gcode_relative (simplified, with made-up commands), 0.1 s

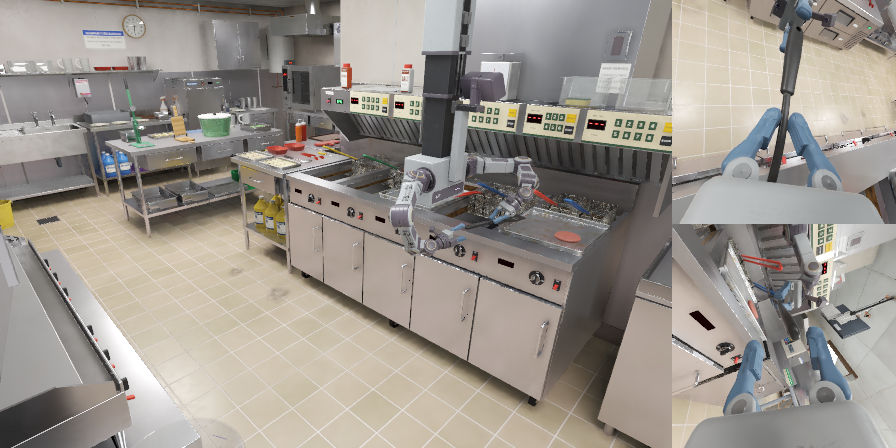R 235 -118 395, 31 93 22, -4 -22 98, 49. L 293 52 426, -38 -71 -59, -92 30 24, 8. Base. Camera 1065 -1660 1117, -67 64 -38, 69 73 0

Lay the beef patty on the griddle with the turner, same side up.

T1 G91 G1 X3.9 Y11.1 Z2.7 A0.3 B0.3 C0.0 S40.0
T2 G91 G1 X0.0 Y0.0 Z0.0 A0.0 B0.0 C0.0 S0.5
